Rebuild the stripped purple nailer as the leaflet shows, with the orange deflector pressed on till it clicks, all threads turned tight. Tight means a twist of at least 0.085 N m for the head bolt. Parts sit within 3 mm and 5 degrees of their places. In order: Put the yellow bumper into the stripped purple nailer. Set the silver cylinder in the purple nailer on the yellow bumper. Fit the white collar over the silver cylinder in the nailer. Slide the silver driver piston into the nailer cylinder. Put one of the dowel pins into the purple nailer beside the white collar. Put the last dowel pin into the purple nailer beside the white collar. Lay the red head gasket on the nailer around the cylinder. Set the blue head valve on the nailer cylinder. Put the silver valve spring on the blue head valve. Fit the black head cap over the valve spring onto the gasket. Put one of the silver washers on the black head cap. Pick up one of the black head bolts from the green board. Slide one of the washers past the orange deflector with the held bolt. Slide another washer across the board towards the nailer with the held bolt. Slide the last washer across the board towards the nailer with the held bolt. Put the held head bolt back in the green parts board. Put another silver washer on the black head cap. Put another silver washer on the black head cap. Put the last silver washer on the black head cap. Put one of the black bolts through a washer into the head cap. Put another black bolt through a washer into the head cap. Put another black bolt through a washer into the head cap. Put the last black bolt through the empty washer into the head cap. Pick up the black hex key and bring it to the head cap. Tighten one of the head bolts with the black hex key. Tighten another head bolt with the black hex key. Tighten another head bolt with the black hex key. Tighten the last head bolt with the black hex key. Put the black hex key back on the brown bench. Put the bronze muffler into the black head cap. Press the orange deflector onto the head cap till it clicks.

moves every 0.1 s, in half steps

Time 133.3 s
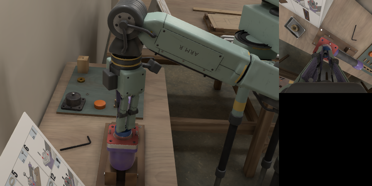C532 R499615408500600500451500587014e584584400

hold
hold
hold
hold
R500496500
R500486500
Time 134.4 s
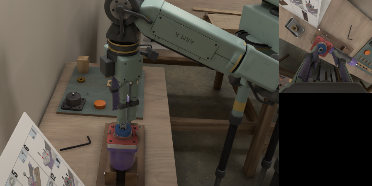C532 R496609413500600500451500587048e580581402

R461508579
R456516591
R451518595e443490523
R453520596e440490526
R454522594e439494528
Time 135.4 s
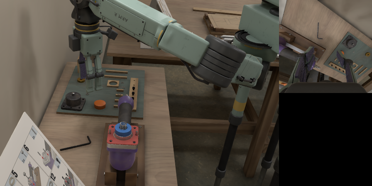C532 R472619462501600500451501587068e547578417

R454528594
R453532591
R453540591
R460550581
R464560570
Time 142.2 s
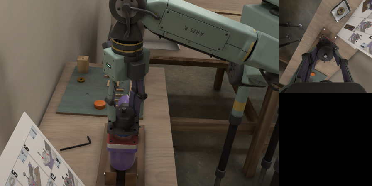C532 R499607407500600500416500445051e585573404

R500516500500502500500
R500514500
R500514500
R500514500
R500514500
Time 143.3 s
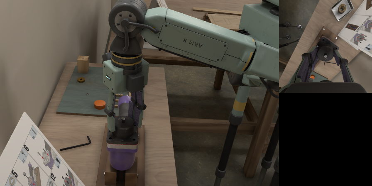C532 R499614408500600500416500446051e586577403

R500498500
R500484500
R502464501500498500500
R502452501
R502458501500498500500
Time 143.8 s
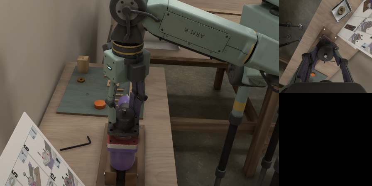C532 R499607408500600500417500445051e585574404

R500472500
R500490500
R500502500
R500506500
hold
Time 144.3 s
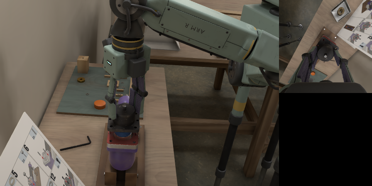C532 R499605408500600500417500444051e585573405

R500500500
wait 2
R500508500
R500518500500502500500
R500524500
R500524500500502500500
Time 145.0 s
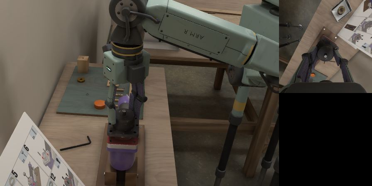C532 R499609408500600500416500445051e585575404

R500524500
R500526500
R500522500
R501516498
R500510500
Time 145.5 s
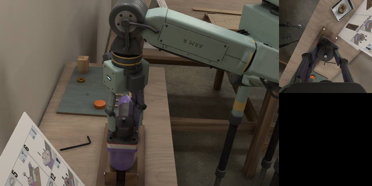C532 R499614408500600500416500446051e586577402

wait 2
R500498500
R500484500
R500464500500498500500
R500452500
R502458501500498500500
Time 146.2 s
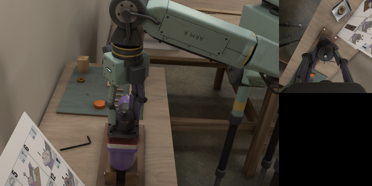C532 R499608408500600500417500445051e585574404

R500472500
R500490500
R500502500
R500506500
hold
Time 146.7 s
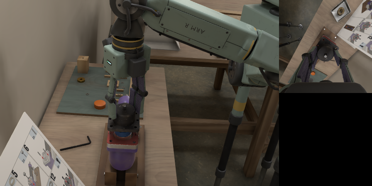C532 R499605408500600500417500444051e585573405

R500500500
hold
R500502500
R500508500
R500516500498502499500
R500522500
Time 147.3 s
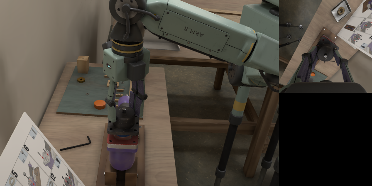C532 R499608408500600500416500445051e585574404

R500526500500502500500
R500526500
R500526500
R500522500
R501518498
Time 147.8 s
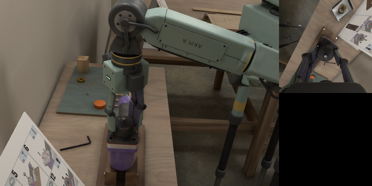C532 R499614408500600500416500446051e586577402

hold
hold
R500498500
R500484500
R500464500500498500500
R502452501
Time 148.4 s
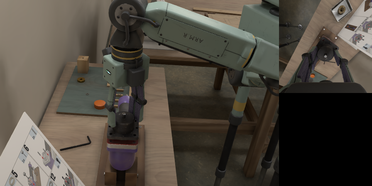C532 R499609407500600500417500445051e586576403

R502458501500498500500
R499472502
R499490502
R500504500
hold
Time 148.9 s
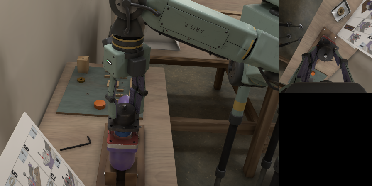C532 R499605408500600500417500444051e585573405

hold
hold
R500506500e503496502
R498512499500502500500
R500514500
R500514500
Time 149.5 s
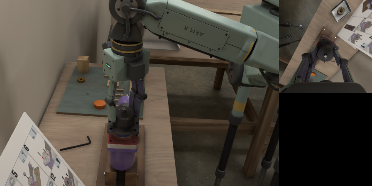C532 R499608408500600500416500445051e585574404

R500512500
R500512500
R500512500
R500512500
R500514500
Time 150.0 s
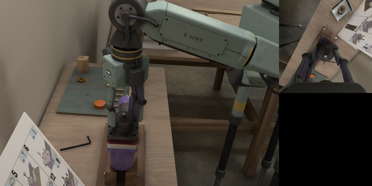C532 R499611408500600500416500445051e586575403

R500514500
R500512500
R500510500
hold
R500502500
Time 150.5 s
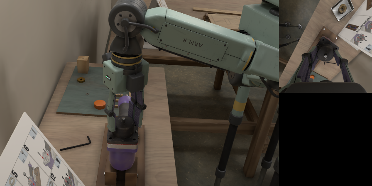C532 R499614408500600500416500445051e586576403

hold
hold
R500502500500502500511
hold
hold
hold
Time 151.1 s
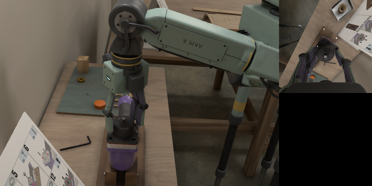C532 R499614408500600500416500446062e586577403

hold
R500492500
R500482500
R500468500
R502460501500498500461
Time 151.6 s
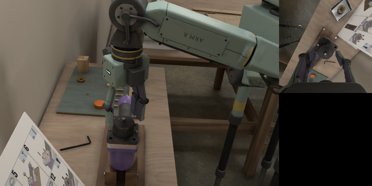C532 R499609408500600500416500446062e586575403

R501462510500496500500
R499470523500494500500
R497482546500490500500
R497494567500484500500
R499504587500476500500e484500502
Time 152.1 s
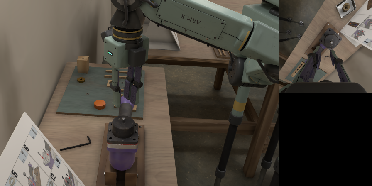C532 R499604419500600500422500437025e585570406

R499510602500472500500e480504501
R497518605501472498500e473504502
R497520608503472499500e465506503
R497522608502472501500e457512503
R497522608502472501500e451512506
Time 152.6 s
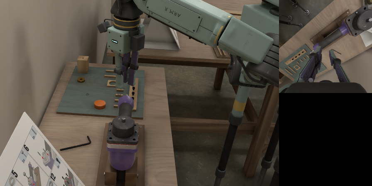C532 R498609448500600499441499419023e577572407

R496520609503472499500e443512511
R497522605501472498500e438510515
R497522605500472500500e434510522
R496522609502472501500e431510527
R497524608502472501500e428512530
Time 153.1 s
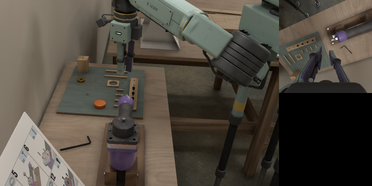C532 R497615476500600500464500407023e560574412

R498528606503472499500e427512536
R498538603503472499500e425520539
R497548598500474500500e424528541
R497560586500476500500e436522540
R498574577502480501500e448520536
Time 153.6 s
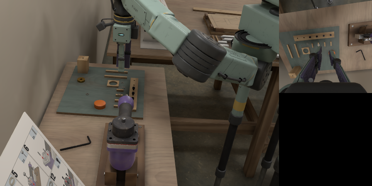C532 R496628502500600499487499401023e540579423

R500586559502484501500e449548524
R498588539502488501500e456560512
R498578522
R499564509502498501500
R501546503
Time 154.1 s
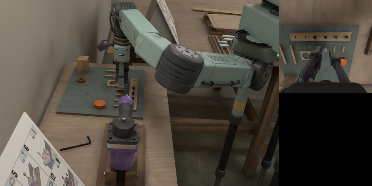C532 R496648510500600500494500400023e530589427

R500532500
R500516500
hold
hold
R501510498
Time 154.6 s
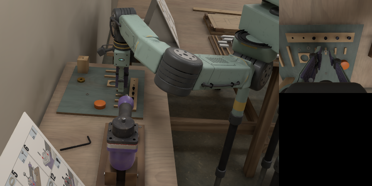C532 R496651510500600500494500400023e530591426

R501520498
R501524498
R501522498
R501516498
R500510500
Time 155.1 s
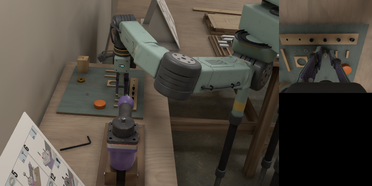C532 R496656510500600500494500400023e530593426

R500506500
hold
hold
R500500500500500500487
hold
hold
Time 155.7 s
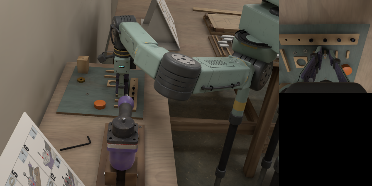C532 R496657510500600500494500400018e530594426

hold
hold
hold
R500490500
R500480500
R500464500
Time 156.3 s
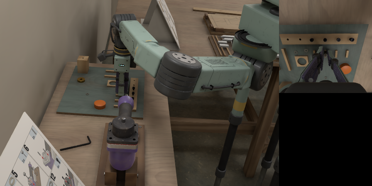C532 R496655510500600500494500400012e530593426

R500450500
R499432497
R500416493
R502408478500498500500e520468494
R504408460498496499500
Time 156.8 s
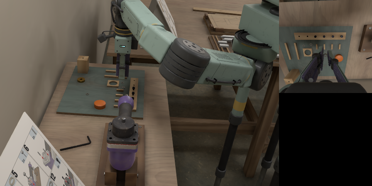C532 R496636508499600500495500400012e534585425

R507418441498494499500
R509428423500494500500
R511444409501494498500
R510456399499492497500
R511468398498492499500
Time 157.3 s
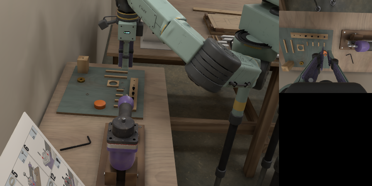C532 R499618487500600501501501400012e548581415

R513476394498492499500
R513480392498490499500
R512482393498490499500e578494467
R512482393498492499500e579490473
R512482393498492499500
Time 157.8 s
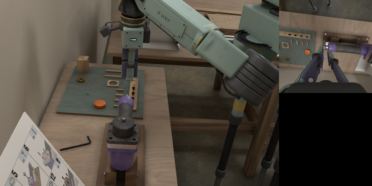C532 R502612459500600500509500400012e568581405

R511482395498492499500e566494483
R511482395498492499500e570482491
R513482392497490501500e560490491
R512486396499492502500e545506489
R511492402500492500500e540502493
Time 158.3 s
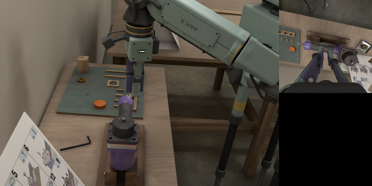C532 R506608433500600500516500401012e584581401

R510500414498492499500e541484503
R507508433e533486504
R506516454497496501500
R501528477
R500536493
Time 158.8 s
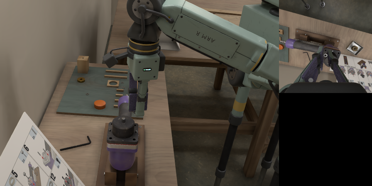C532 R508610415500600500521500402012e592580401

R500534500
R500524500500500500500
R499512502
hold
hold
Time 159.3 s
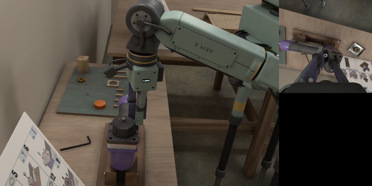C532 R508616415500600500521500402012e592583399

R500500500
hold
R500506500
R500512500
R500514500
R500510500
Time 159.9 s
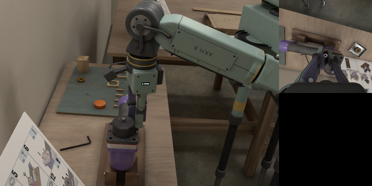C532 R508618415500600500521500402012e592584399

R500506500
hold
hold
R500502500500500500505
hold
hold
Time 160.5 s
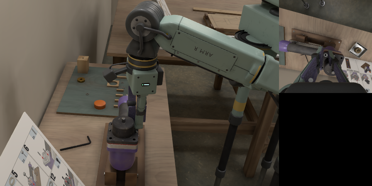C532 R508618415500600500521500402016e593584399

hold
R501496498
R501486498
R500474500
R499462502
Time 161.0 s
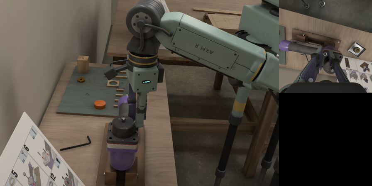C532 R508616415500600500521500402017e592583400

R500460507500502500504
R500466519
R500480540
R503492566
R501504587
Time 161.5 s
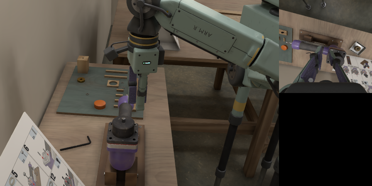C532 R508609423500600500520500402021e590578402

R502514601
R501520610
R501522613
R501524613e456488512
R502526611e439510506
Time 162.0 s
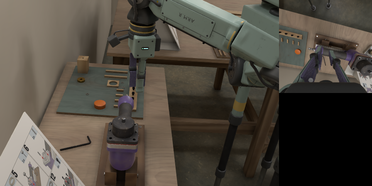C532 R508614452500600499520499402021e582573405

R502526611e431510511
R502526611e424512515
R502524611e417512522
R501526613e407518530
R501528613e406516539
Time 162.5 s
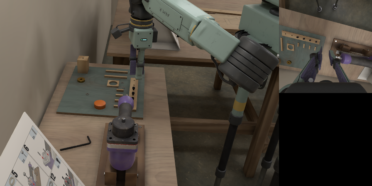C532 R508620481500600499520499402021e561576410

R502530611e410508547
R502534611e407518552
R501542605e411520557
R501554594e425518557
R501566584e426540552
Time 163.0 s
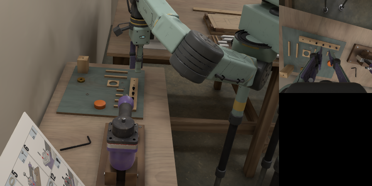C532 R509631510500600499520499402021e537580425

R500570562e440550538
R501568536e463542521
R500552514e485524505
R500538504
R498524499
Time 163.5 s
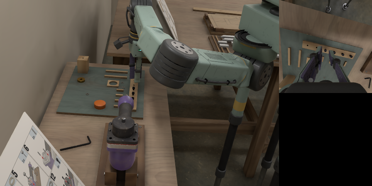C532 R509647519500600499520499402021e527589431

hold
hold
hold
R500508500
R500516500500498500500
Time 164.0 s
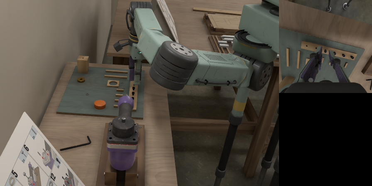C532 R509649519500600500520500402021e527589430

R500524500
R500526500
R500522500
R500514500
R500510500
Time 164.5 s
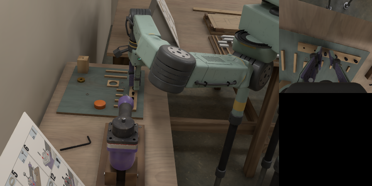C532 R509654519500600500521500402021e527592430

R500508500
hold
R500502500
R500500500500500500479
hold
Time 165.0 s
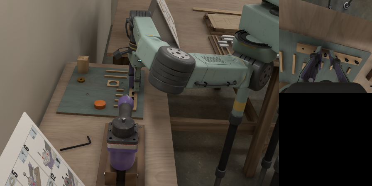C532 R509655519500600500521500402019e526592430

hold
hold
hold
hold
hold
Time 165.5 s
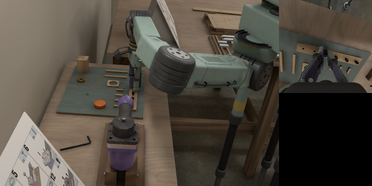C532 R509655519500600500521500402009e526592430

hold
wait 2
R500492500
R499482502
R495474504500504500500
R490472508500508500500
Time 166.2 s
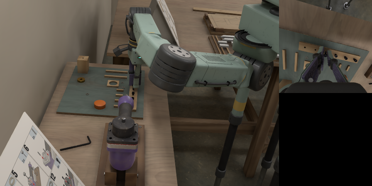C532 R508652519500600500520500402009e527591431

R475478520500518500500
R460488529500530500500
R460500529500530500500
R466508523502524501500
R481514514502514501500
